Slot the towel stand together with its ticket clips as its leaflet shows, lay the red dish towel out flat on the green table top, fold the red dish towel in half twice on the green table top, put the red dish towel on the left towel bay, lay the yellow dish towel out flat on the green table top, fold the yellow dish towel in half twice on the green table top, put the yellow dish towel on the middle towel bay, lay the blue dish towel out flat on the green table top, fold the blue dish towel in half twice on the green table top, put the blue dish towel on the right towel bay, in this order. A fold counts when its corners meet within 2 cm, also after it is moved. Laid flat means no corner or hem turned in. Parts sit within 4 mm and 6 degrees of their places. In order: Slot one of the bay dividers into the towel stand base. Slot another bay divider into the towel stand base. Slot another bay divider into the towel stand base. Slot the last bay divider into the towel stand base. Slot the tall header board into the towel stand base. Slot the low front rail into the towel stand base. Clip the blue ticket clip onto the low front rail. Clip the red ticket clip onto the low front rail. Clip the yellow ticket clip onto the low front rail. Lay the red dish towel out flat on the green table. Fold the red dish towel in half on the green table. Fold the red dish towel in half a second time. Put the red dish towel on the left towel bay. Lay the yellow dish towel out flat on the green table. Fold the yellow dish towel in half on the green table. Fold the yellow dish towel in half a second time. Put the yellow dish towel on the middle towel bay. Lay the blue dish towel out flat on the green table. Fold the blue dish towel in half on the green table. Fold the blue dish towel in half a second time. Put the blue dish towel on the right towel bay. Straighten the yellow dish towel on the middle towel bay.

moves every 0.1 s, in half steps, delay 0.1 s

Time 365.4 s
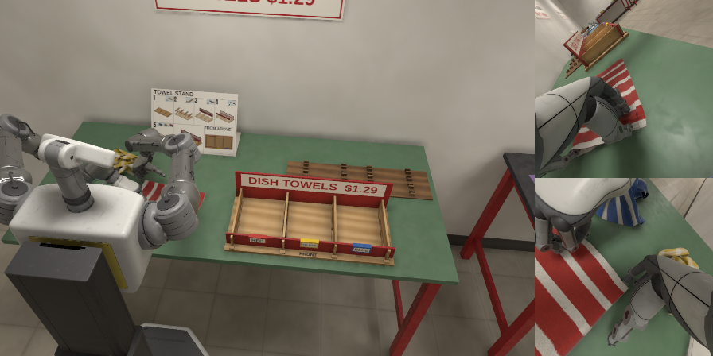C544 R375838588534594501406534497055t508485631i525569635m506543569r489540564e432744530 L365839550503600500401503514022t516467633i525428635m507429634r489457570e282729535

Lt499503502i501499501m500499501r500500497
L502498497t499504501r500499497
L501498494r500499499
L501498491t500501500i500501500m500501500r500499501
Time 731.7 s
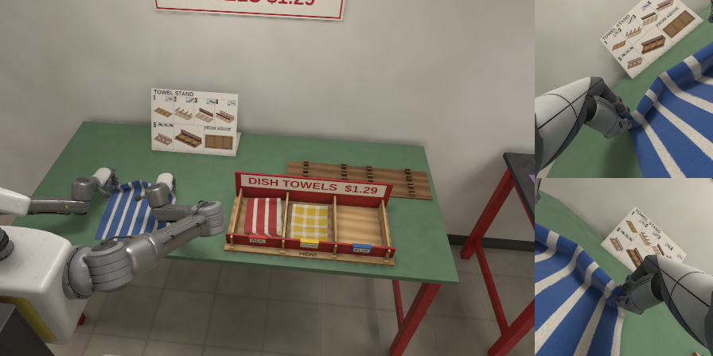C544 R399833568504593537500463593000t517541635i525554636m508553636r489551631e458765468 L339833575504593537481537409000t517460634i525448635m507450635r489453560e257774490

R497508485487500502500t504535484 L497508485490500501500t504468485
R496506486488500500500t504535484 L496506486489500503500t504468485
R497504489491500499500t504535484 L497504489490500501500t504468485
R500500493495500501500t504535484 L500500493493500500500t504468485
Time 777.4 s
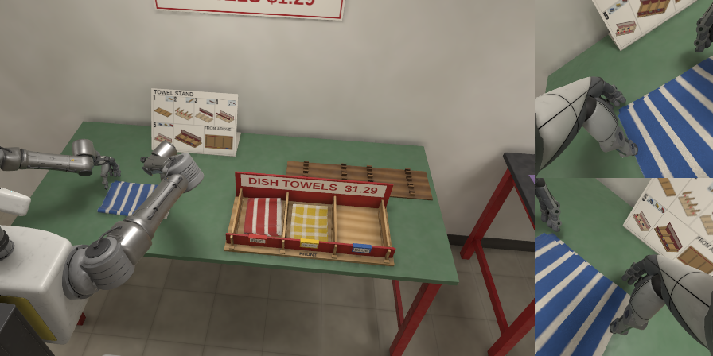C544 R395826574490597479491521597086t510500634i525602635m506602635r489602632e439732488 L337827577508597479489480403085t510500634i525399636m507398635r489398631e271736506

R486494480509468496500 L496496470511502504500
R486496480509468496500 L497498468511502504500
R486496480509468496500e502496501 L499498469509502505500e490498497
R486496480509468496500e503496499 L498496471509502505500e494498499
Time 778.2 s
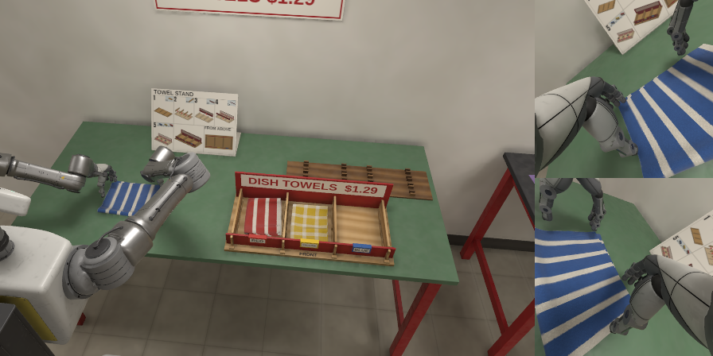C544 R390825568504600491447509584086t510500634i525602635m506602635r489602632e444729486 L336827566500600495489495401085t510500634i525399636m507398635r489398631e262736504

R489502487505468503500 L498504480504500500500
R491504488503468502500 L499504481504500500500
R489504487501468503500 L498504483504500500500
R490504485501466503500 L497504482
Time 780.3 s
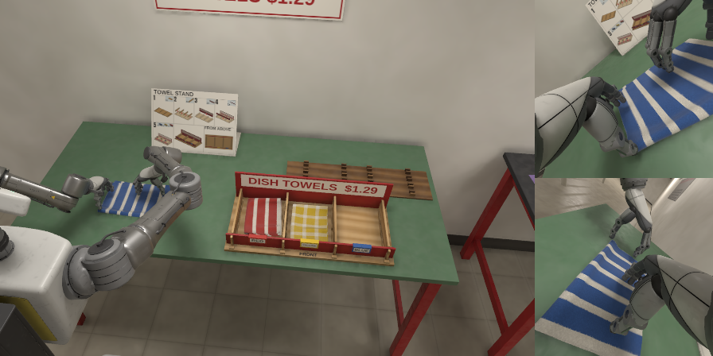C544 R382830561498600500401498513086t510500634i525602635m506602635r489602632e439749485 L335831554501600507488507401085t510500634i525399636m507398635r489398631e255743500

R500498500
hold
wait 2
L501500498
L500504496
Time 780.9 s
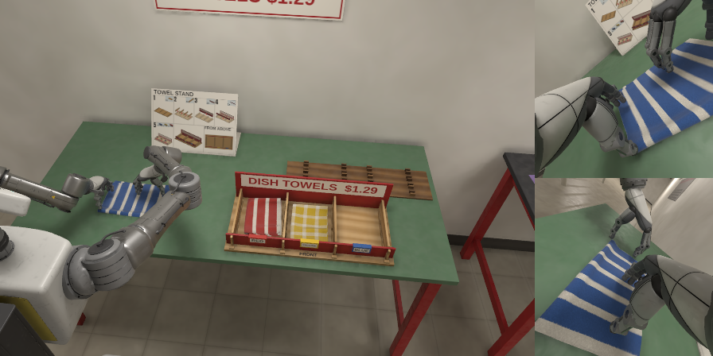C544 R382830561498600500401498513086t510500634i525602635m506602635r489602632e439749485 L335831555501600507488507401085t510500634i525399636m507398635r489398631e255743501

L501508494
L501510494
L500510496
L500508496
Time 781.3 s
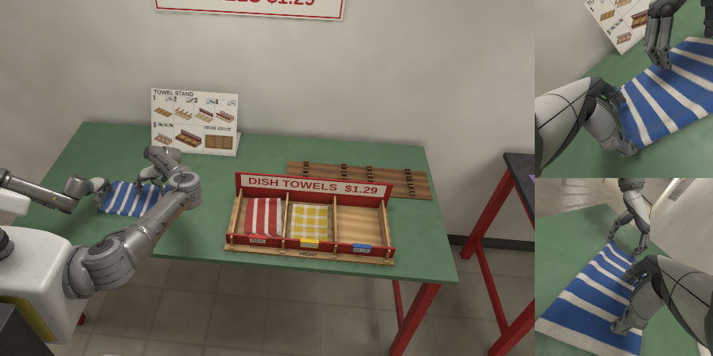C544 R382830561498600500401498513086t510500634i525602635m506602635r489602632e439749485 L335833554501600507488507401085t510500634i525399636m507398635r489398631e255744500

L501506498
L502506501
L502504504
L501504505
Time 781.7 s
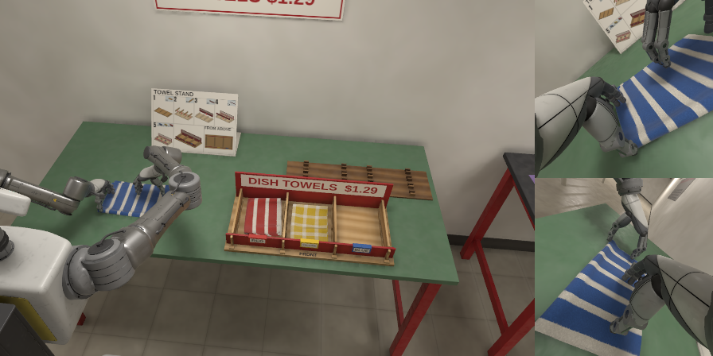C544 R382830561498600500401498513086t510500634i525602635m506602635r489602632e439749485 L335835554500600507488507401085t510500634i525399636m507398635r489398631e256746500

L500502507
L499500506
L500500504
L501502505
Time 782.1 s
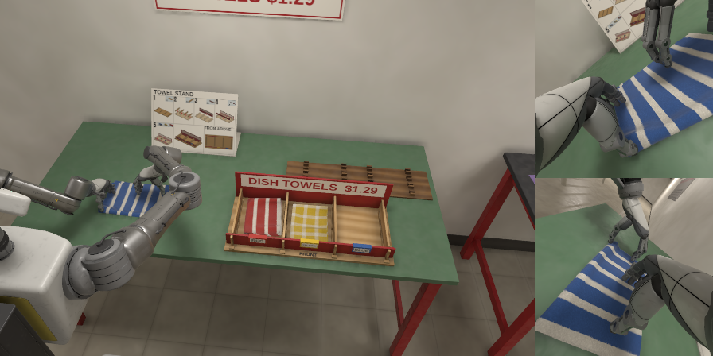C544 R382830561498600500401498513086t510500634i525602635m506602635r489602632e439749485 L336836556501600506488506401085t510500634i525399636m507398635r489398631e257746500

L501502505
L500502504
L501504503
L502504501
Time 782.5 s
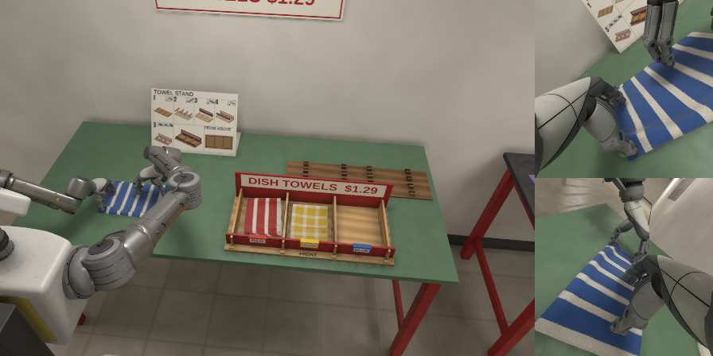C544 R382830561498600500401498513086t510500634i525602635m506602635r489602632e439749485 L336837557500600506488507401085t510500634i525399636m507398635r489398631e257747500

L502504501
L501502503
L499502502
hold
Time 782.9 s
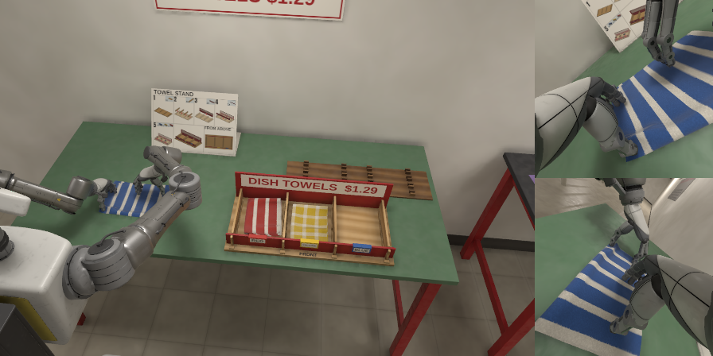C544 R382830561498600500401498513086t510500634i525602635m506602635r489602632e439749485 L336838558501600507488507401085t510500634i525399636m507398635r489398631e258748500

hold
hold
L501500498
L501504498498500499500
L500504500496500500500
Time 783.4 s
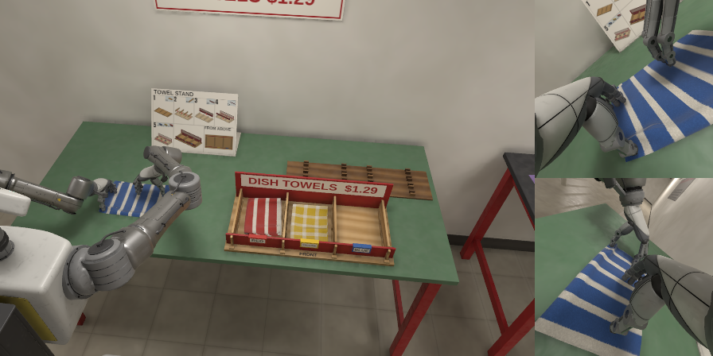C544 R382830561498600500401498513086t510500634i525602635m506602635r489602632e439749485 L336838559501600506488506401085t510500634i525399636m507398635r489398631e258748500

L500506500495500501500
L500504500495500501500
L499504497496500500500
Lt500499500
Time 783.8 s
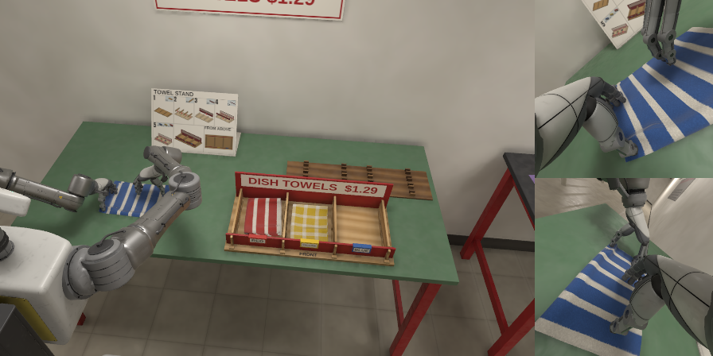C544 R382830561498600500401498513086t510500634i525602635m506602635r489602632e439749485 L336839559500600502488502401085t510500634i525399636m507398635r489398631e259747501

hold
Lm500500501
hold
Lm499501501
L500504500t500503501i500497500m499497501r500497500
R499498497 L501502503t499507500i500493500m499493501r500493500
L500502504t499508500i500493500m500490501r500493500
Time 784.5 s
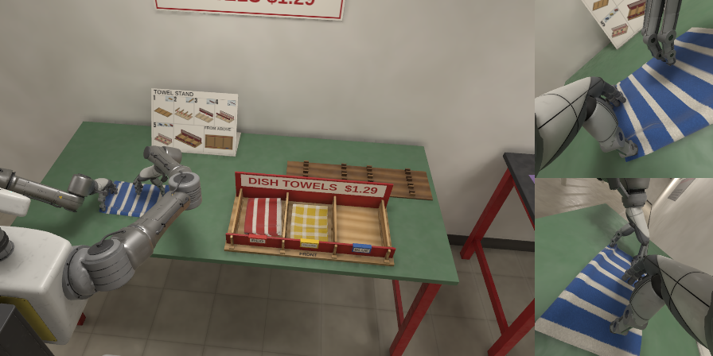C544 R382830561498600500401498513086t510500634i525602635m506602635r489602632e439749485 L336839559500600502488502401086t510500634i525398636m506398635r489398631e259747501

L500504504t499507499m500490500
L500504504t499505499m500491499
L500504504m500493499
L498502503t500499500r500501500
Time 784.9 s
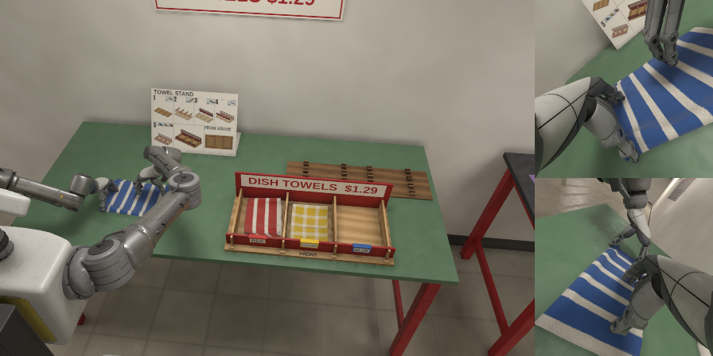C544 R382830561498600500401498513086t510500634i525602635m506602635r489602632e439749485 L336839560500600502488502401102t509509633i525391635m506390636r488391631e260748501

Lt500492502i500503501m500502501r500504500
Lt500487503i500506502m500505501
Lt500486503i500507502m500506501r500503500
Lt499491502
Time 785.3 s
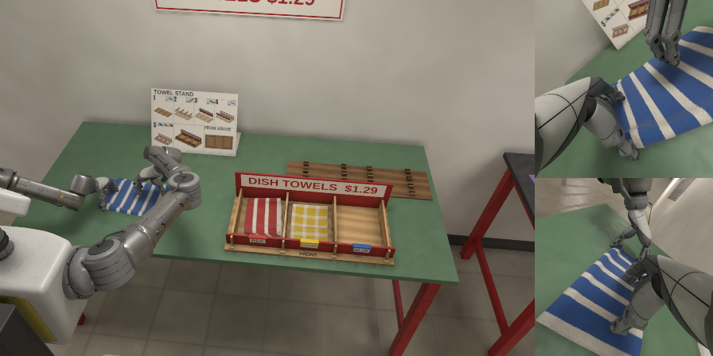C544 R382830561498600500401498513086t510500634i525602635m506602635r489602632e439749485 L336839561500600502488502401097t510504635i525393636m506388635r489394631e260748501

Lt499493501
Lt499496500
Lt499497500
Lt498498500
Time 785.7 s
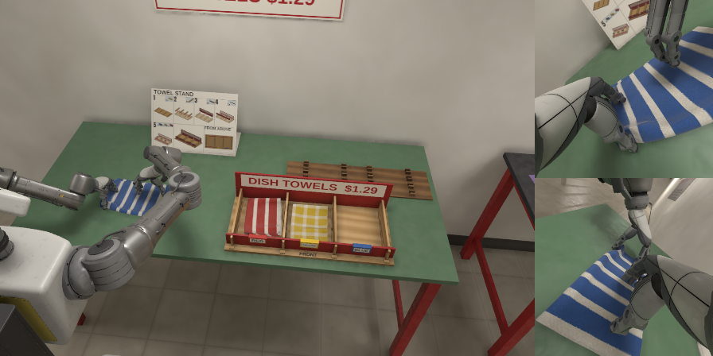C544 R382830561498600500401498513086t510500634i525602635m506602635r489602632e439749485 L336839561500600502488502401086t511496636i525396637m506391636r489395631e260747501

Lt499499500i500502500r500501500
Lt498501500i500501500m500501500
L499502497t498502499i500500499
L500500496t499502499
L500496496t499502499
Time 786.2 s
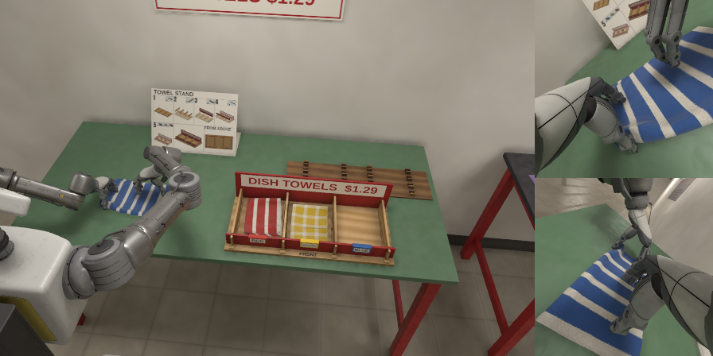C544 R382830561498600500401498513086t510500634i525602635m506602635r489602632e439749485 L336839561500600502488502401087t511497636i525396637m506392636r489396631e260747501

L500492496t499502499r500501500
L499486495t499503499i500499500r500502500
L499482495t499503499
L499478495t499507499i500495500m500499500r500494500
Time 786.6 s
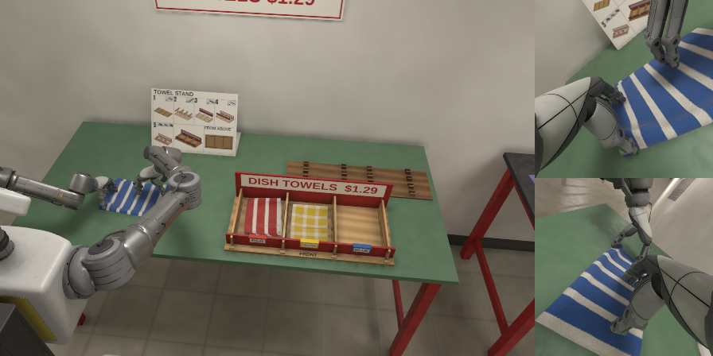C544 R382830561498600500401498513086t510500634i525602635m506602635r489602632e439749485 L336837560501600501488502401090t510500635i525396636m506392636r489397631e259747501

L497476494t499506499
L497480494i500497499
hold
L499496497i500498499
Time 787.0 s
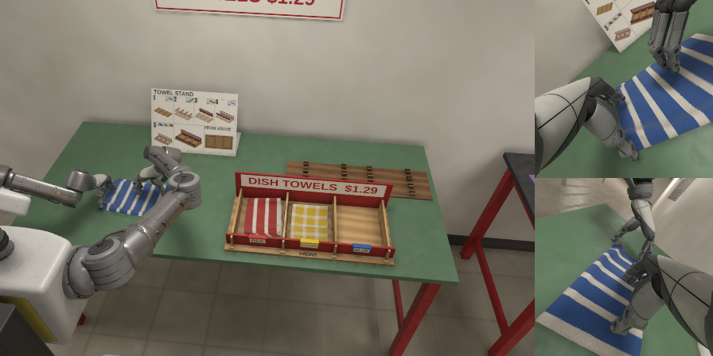C544 R382830561498600500401498513086t510500634i525602635m506602635r489602632e439749485 L335833559501600502488502401098t509507634i525393636m506391636r488391631e258744501

Li500494498
hold
hold
hold
hold
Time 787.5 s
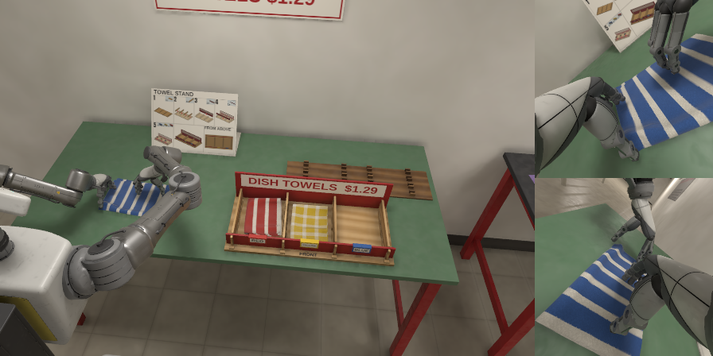C544 R382830561498600500401498513086t510500634i525602635m506602635r489602632e439749485 L335833559500600501488501401099t509507634i525392636m506391636r488391631e258744501

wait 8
R500498496
hold
R502498497
hold
hold
L499496495t500499500i500496499r500501500
R499500497500502500500 L499494490498500499500t501496500i500500499m500504500r500504500
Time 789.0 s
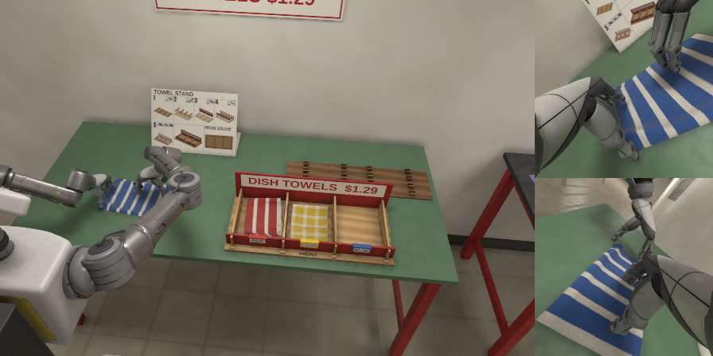C544 R382830561498600500401498513086t510500634i525602635m506602635r489602632e439749485 L335833559500600501488501401099t509507634i525392636m506391636r488391631e258744501

R498504496 L496490484496502500500t501495500i500504499r500505500
R498508496500504500500 L495488476493502500500i500508500m500504500r500505500
R499510497 L494486471491502499500t501496500i500504500m500504500r500504500
R499510497501504498500 L491486467489502499500t500498500i501500500m500500499
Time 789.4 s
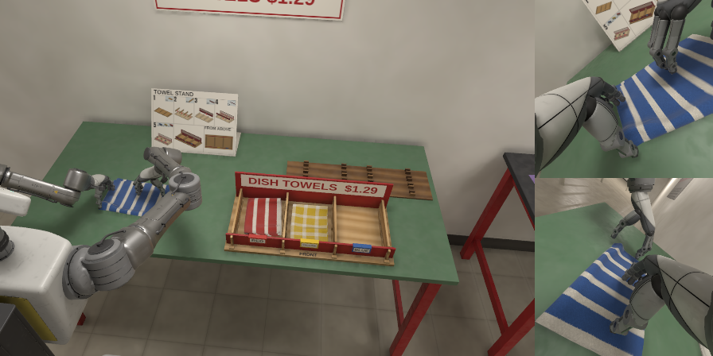C544 R382831561498600500401498515086t510500634i525602635m506602635r489602632e439750485 L335832556501600498487499401090t510502634i525396636m506395636r489395631e256742501

R499510497501504498500 L489486464489504499500t500492501i500503501m500502500
R499510497 L489488459490504497500t500499500i500502500m500502500
R501510498502502501500 L487492458490504497500t500494500i500503500e484486496
R499510497502504501500 L488494461490504497500t500503499i500498499m500501500e484484496
